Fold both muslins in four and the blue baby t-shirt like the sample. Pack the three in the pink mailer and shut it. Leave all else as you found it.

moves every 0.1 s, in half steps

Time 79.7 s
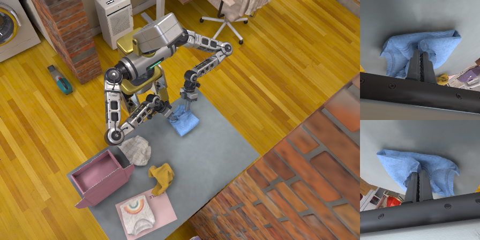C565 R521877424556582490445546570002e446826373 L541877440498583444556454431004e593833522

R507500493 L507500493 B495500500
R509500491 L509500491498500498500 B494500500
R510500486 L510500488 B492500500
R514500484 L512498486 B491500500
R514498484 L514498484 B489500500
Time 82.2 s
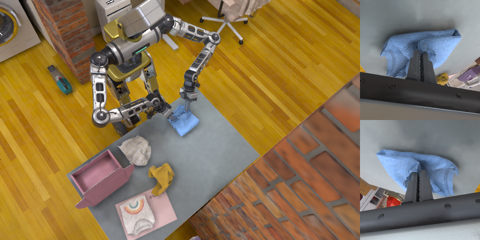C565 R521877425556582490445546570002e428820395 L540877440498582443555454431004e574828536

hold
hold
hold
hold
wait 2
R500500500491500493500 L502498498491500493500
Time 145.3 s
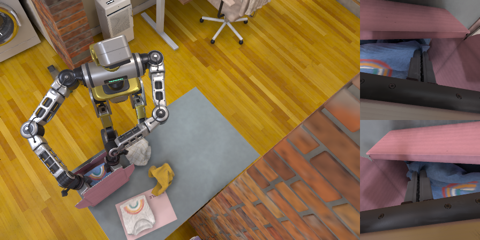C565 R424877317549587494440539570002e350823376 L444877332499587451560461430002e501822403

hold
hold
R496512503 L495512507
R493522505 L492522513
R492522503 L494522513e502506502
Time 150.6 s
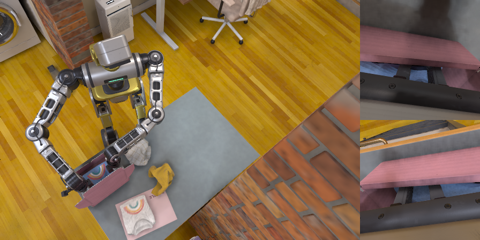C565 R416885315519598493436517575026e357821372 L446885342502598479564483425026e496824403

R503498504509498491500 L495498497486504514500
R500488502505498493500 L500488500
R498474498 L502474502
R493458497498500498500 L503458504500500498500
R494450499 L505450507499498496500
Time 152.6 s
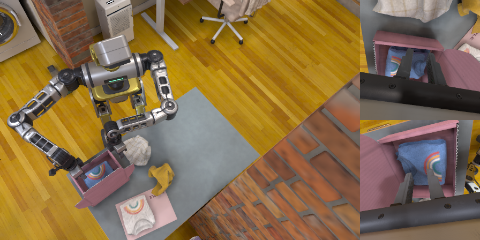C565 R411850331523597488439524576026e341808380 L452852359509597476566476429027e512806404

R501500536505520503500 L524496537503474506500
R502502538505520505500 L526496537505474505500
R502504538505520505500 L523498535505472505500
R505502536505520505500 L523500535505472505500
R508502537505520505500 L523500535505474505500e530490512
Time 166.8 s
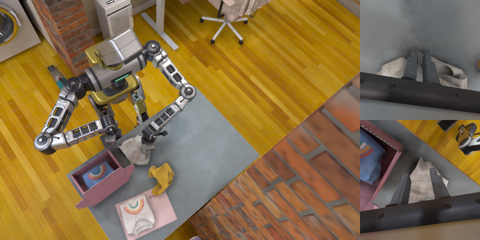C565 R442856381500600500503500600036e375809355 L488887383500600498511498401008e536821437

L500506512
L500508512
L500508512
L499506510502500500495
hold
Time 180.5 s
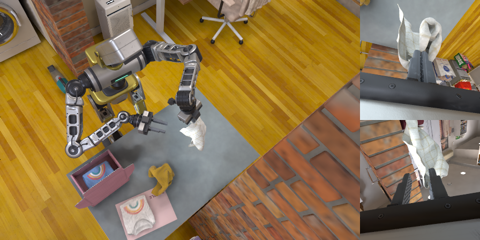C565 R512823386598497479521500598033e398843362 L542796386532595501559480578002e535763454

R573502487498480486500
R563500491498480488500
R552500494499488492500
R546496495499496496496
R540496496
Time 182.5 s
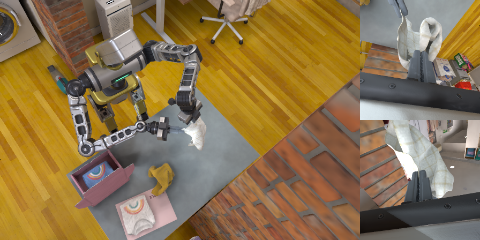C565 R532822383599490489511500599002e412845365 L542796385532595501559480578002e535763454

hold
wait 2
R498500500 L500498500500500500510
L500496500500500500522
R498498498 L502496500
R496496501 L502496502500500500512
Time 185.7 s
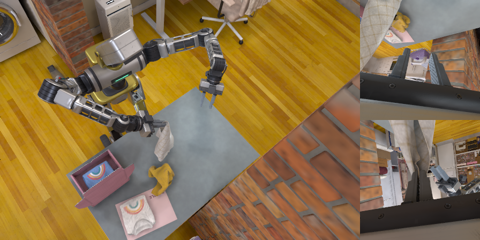C565 R506793379581553526465508593002e396744386 L556803409483578439598508482036e558790506

R488482498498492512500e506492511 L502524512488528504500
R490482498496490515500e510494511 L502526512488528504500
R492482499496490515500e511494508 L502528512488526502500
R492482499496490513500e513494508 L500530512488526502500
R492482499498490512500e513496508 L500532512486526502500
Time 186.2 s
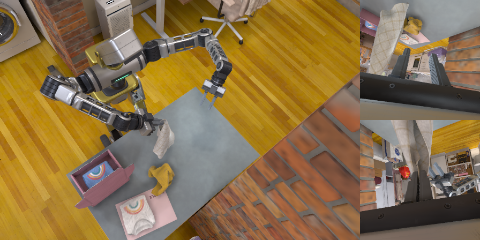C565 R503788379571563531456505590002e398742389 L556811412465570438590506457036e558796511

R492484499498490514500e517498506 L500532512486526504500
R494484499496490515500e517500504 L498534510488526504500
R494484501496492513500e518502501 L498534510488526502500
R496484501498492512500e518504499 L498536510488526502500
R496484501498490514500e522504497 L495536509488528502500
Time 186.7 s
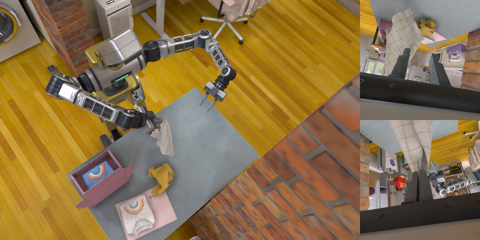C565 R502783378559573534449501586002e403742390 L556820415448561441576502435036e558801513

R498486500496490513500e524504496 L495536507488526502500
R500492500497494509500e516504498 L497524505492516501500
R500496500
hold
hold
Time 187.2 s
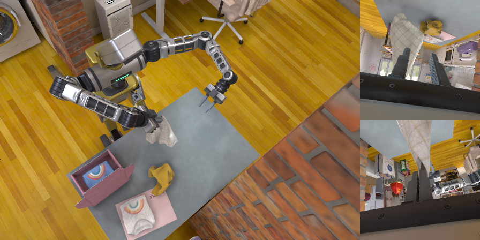C565 R502782378554576535446500584002e406743389 L555824416442558443570500428036e558802512

L500500500
hold
hold
hold
hold
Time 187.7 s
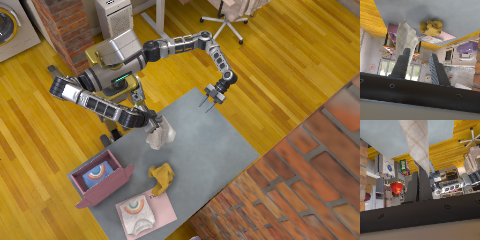C565 R502782378554576535446500584002e406743389 L555824416442558443570500428036e558802512

hold
hold
hold
hold
hold
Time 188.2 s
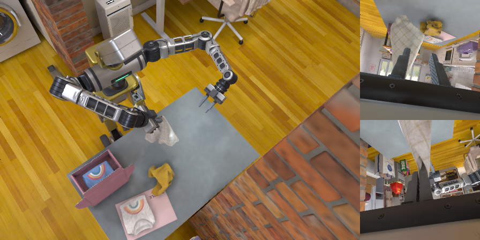C565 R502782378554576535446500584002e406743389 L555824416442558443570500428036e558802512

hold
hold
hold
hold
hold
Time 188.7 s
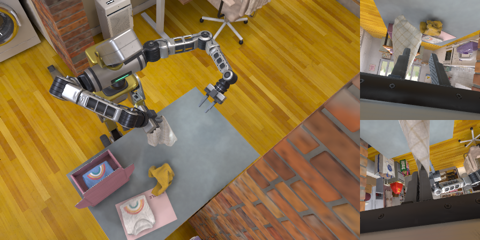C565 R502782378554576535446500584002e406743389 L555824416442558443570500428036e558802512

hold
hold
hold
hold
hold
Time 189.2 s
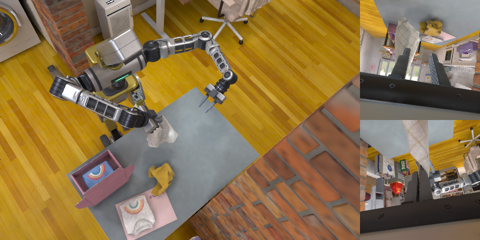C565 R502782378554576535446500584002e406743389 L555824416442558443570500428036e558802512

hold
hold
hold
hold
hold
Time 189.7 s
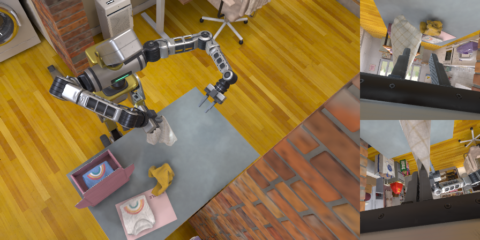C565 R502782378554576535446500584002e406743389 L555824416442558443570500428036e558802512

hold
hold
hold
hold
hold
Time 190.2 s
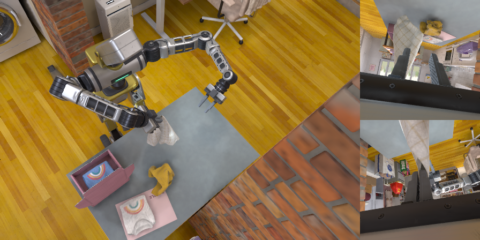C565 R502782378554576535446500584002e406743389 L555824416442558443570500428036e558802512

hold
hold
hold
hold
hold
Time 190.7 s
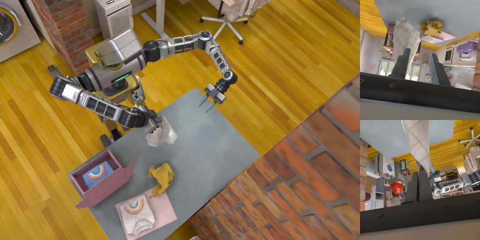C565 R502782378554576535446500584002e406743389 L555824416442558443570500428036e558802512

hold
hold
hold
hold
hold
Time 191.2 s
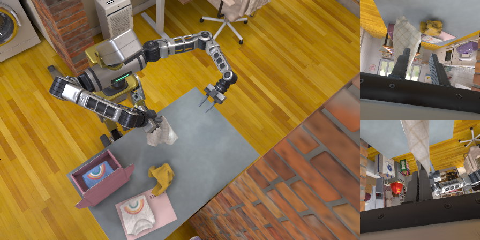C565 R502782378554576535446500584002e406743389 L555824416442558443570500428036e558802512

hold
hold
hold
hold
hold
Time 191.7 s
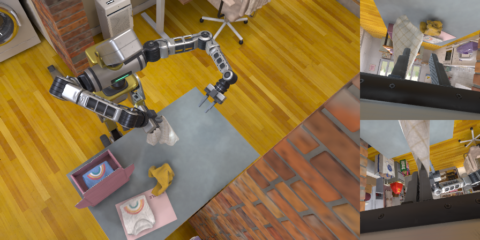C565 R502782378554576535446500584002e406743389 L555824416442558443570500428036e558802512

hold
hold
hold
hold
hold
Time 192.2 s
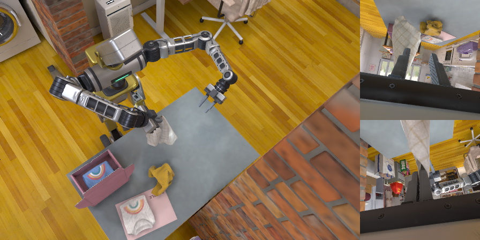C565 R502782378554576535446500584002e406743389 L555824416442558443570500428036e558802512

hold
hold
hold
hold
hold
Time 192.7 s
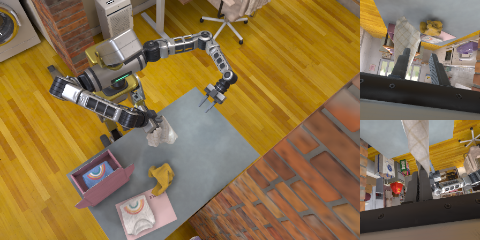C565 R502782378554576535446500584002e406743389 L555824416442558443570500428036e558802512

hold
hold
hold
hold
hold
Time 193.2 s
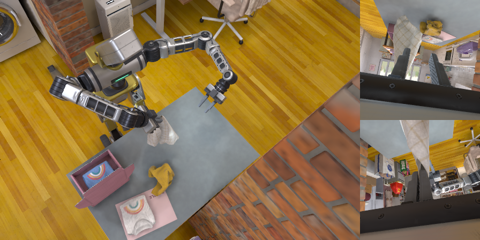C565 R502782378554576535446500584002e406743389 L555824416442558443570500428036e558802512

hold
hold
hold
hold
hold
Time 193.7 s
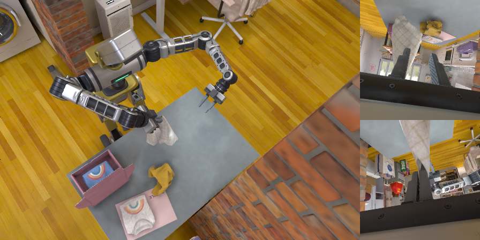C565 R502782378554576535446500584002e406743389 L555824416442558443570500428036e558802512

hold
hold
hold
hold
hold
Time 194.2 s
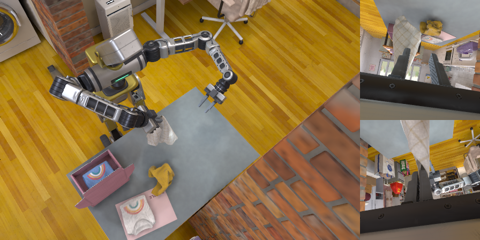C565 R502782378554576535446500584002e406743389 L555824416442558443570500428036e558802512

hold
hold
hold
hold
hold
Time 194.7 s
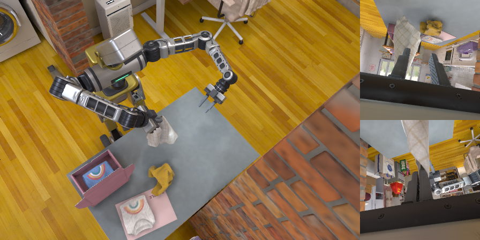C565 R502782378554576535446500584002e406743389 L555824416442558443570500428036e558802512

hold
hold
hold
hold
hold
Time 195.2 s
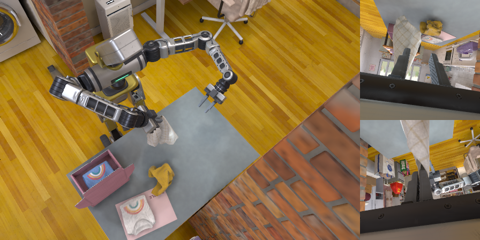C565 R502782378554576535446500584002e406743389 L555824416442558443570500428036e558802512

hold
hold
hold
hold
hold
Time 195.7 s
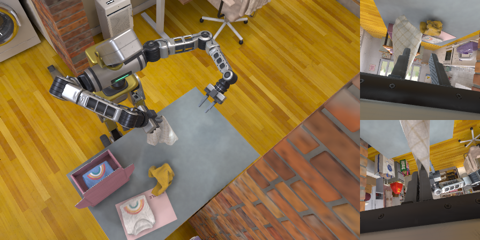C565 R502782378554576535446500584002e406743389 L555824416442558443570500428036e558802512

hold
hold
R502500502492502503500e501496506 L493506505496500503500
R507500503485504506500e504494512 L485514508495500507500
R509498505481506509500e506494513 L483518511495498507500
R509496503481506509500e508494515 L483516511495498505500
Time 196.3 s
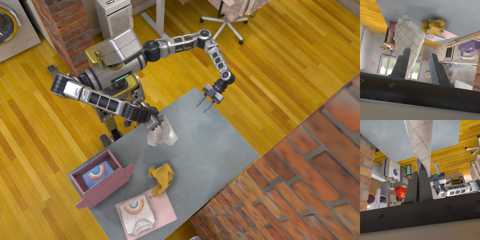C565 R503782379551582525448507585002e407742391 L552827417440554441570500429036e557804515

R506498501481506507500e508494515 L483516511493498505500
R507498503479506507500e508494515 L483516509493500507500
R507498503481506507500e510496513 L483518509495500507500
R509498503481506507500e512496512 L485518510495498507500
R509500503481504507500e514496514 L483516511493498507500
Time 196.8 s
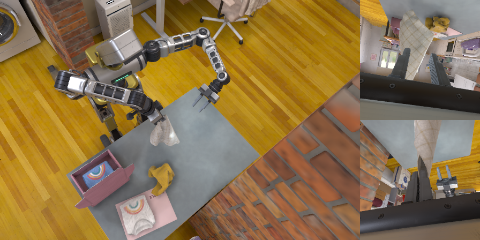C565 R505781380546589506452519586002e410740395 L548832420438547437571500430036e555806521

R509498503481506509500e516496514 L483516511493498505500
R507498503481506509500e516498514 L483516509493498505500
R507500503481506507500e516498514 L483516509495500507500
R508498501481506507500e516498514 L483516511495500507500
R509498503481506507500e518500513 L483516511493498505500
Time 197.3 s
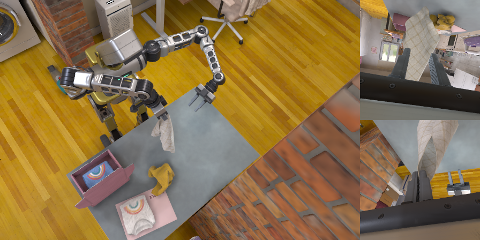C565 R507781380539591488455530584002e414740399 L543836423436539434572500431036e553807526

R509500503481506507500e518500512 L485516510493498505500
R507500503479506507500e520502511 L483518509495500507500
R506498501481506509500 L483516509495498507500
R507500503483504509500e522502511 L483516509495498505500
R506498501488502504500 L491510507
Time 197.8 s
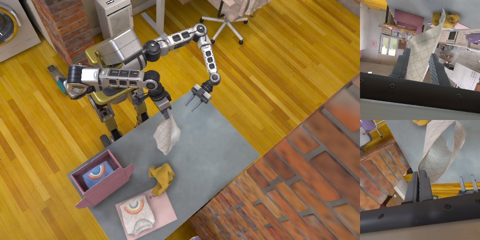C565 R509781381531590471456541580002e420740402 L539841425435532431573500432036e551807529

R502500500 L496504503498500502500
hold
hold
hold
hold
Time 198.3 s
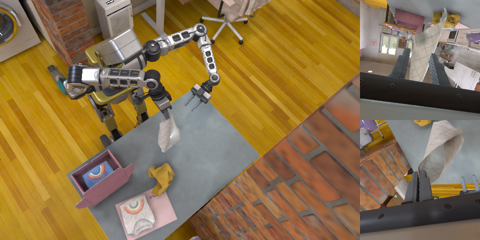C565 R509781381531590470456542580002e420740402 L538841425435531431573500432036e550807530

hold
hold
hold
hold
hold
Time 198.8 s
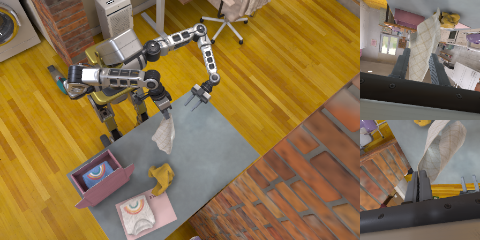C565 R509781381531590470456542580002e420740402 L538841425435531431573500432036e550807530

hold
hold
hold
hold
hold
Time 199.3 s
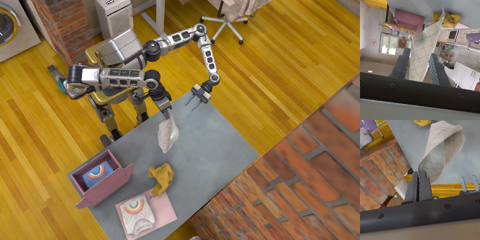C565 R509781381531590470456542580002e420740402 L538841425435531431573500432036e550807530

hold
hold
hold
hold
hold
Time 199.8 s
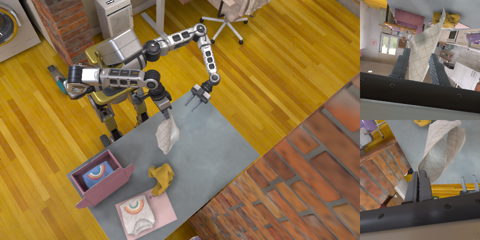C565 R509781381531590470456542580002e420740402 L538841425435531431573500432036e550807530

hold
hold
hold
hold
hold
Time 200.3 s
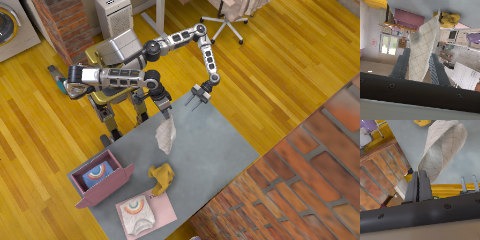C565 R509781381531590470456542580002e420740402 L538841425435531431573500432036e550807530

hold
hold
hold
hold
hold
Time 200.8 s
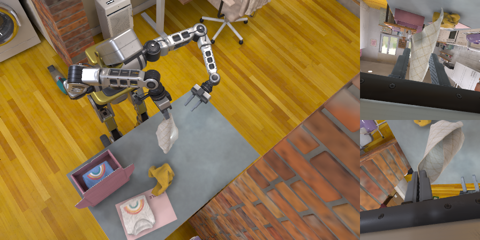C565 R509781381531590470456542580002e420740402 L538841425435531431573500432036e550807530

hold
hold
hold
hold
hold
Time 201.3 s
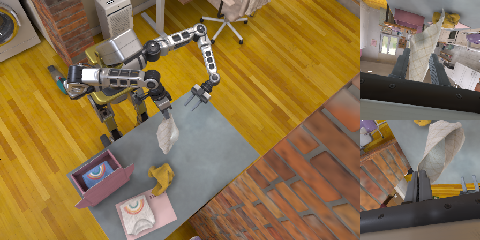C565 R509781381531590470456542580002e420740402 L538841425435531431573500432036e550807530

hold
hold
hold
hold
hold
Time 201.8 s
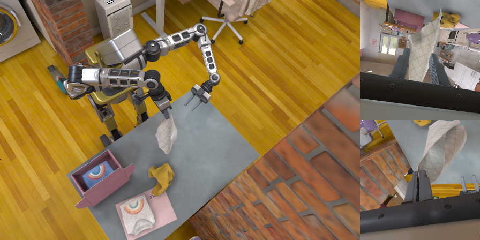C565 R509781381531590470456542580002e420740402 L538841425435531431573500432036e550807530

hold
hold
hold
hold
hold
hold
